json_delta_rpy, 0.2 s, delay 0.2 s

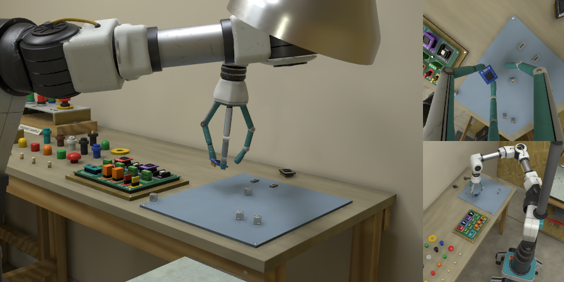R 520 -297 73, 4 11 -99, -11 -99 -11, 50, tips 0 -29 200, 31 18 199, -25 14 200. Base. Camera -681 -868 418, 87 44 -22, 45 -89 2

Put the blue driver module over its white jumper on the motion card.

{"arm": {"position": {"x": 2.1, "y": 48.4, "z": 0.9}, "rotation": {"roll": -1.0, "pitch": -3.6, "yaw": 19.0}, "grip": 0.20}}
